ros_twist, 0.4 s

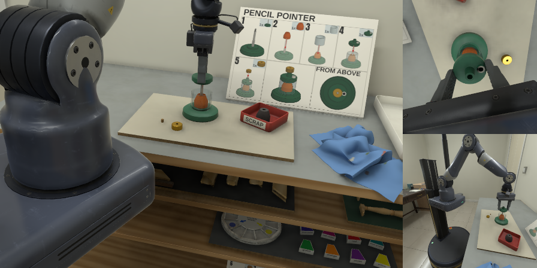R 573 93 129, -1 0 -100, -87 -50 1, 56. Base. Camera -215 -417 451, 74 47 -47, 56 -83 5

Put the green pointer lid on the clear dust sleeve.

twist: {linear: {x: -0.001, y: 0.001, z: -0.003}, angular: {x: 0.00, y: 0.00, z: 0.00}}
gripper: {position: 0.046}
cmd_vel: {linear: {x: 0.000, y: 0.000}, angular: {z: 0.000}}
